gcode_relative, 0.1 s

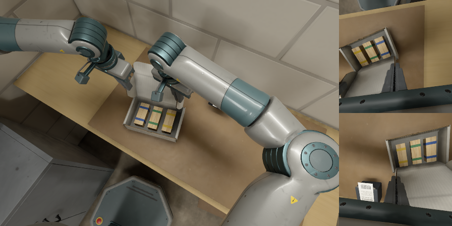R 624 -98 190, 10 -11 -99, 24 97 -8, 2. L 600 101 191, 11 -7 -99, 12 99 -6, 2. Base. Camera 354 -175 764, 33 15 -93, 37 -93 -1

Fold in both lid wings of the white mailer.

T1 G91 G1 X-0.1 Y-5.5 Z0.9 A1.9 B0.5 C7.6 S0.0
T2 G91 G1 X0.6 Y2.6 Z-0.2 A-1.0 B0.0 C-3.2 S0.0
